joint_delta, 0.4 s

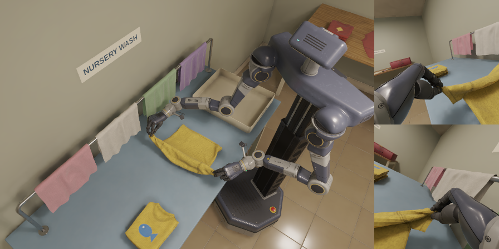R joints 29 28 14 47 77 -54 -91, 618 -378 929, 57 25 -78, 78 11 61, 0, tips 14 37 126, 24 50 125, 5 51 127, -10 43 56, -22 42 51. L joints -73 -19 13 91 -80 -51 127, 405 13 929, 60 -34 -72, -80 -26 -54, 0, tips 13 -40 125, 24 -50 126, 7 -50 126, -10 -43 56, -22 -42 51. Torso joints 738. Base. Camera 869 534 2218, -29 -54 -79, -90 44 3

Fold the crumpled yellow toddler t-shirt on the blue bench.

R447575539319591572346500t503525491i497491496m500489494r500500500l501499501 L514534598407424607575500t503481493i496510496m499509495r500501500l500500500 B500500500
